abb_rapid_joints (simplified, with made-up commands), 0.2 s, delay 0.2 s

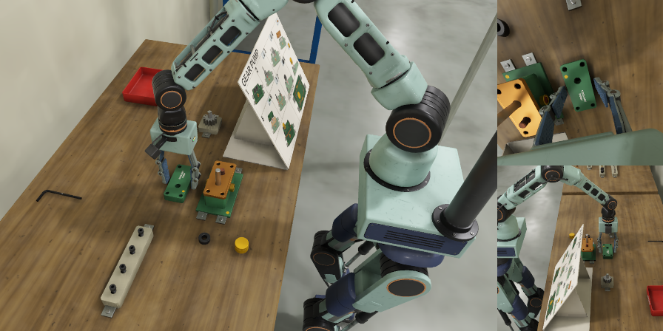R joints 18 46 31 97 -31 45 -62, 552 44 29, 1 0 -100, 100 -1 1, 66. Torso joints 409. Base. Camera 254 703 822, 12 -68 -72, -98 -21 3
MoveAbsJ [17.5,46.1,30.9,97.0,-31.1,45.3,-61.8], v10, fine, tool0;
g_MoveTo 66.4;
Set_torso [408.8];
Set_base [0.0,0.0,0.0];

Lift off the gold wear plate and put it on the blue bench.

MoveAbsJ [17.8,45.5,31.2,97.3,-30.8,45.7,-62.0], v20, fine, tool0;
g_MoveTo 70.7;
Set_base [-0.1,-0.2,0.0];
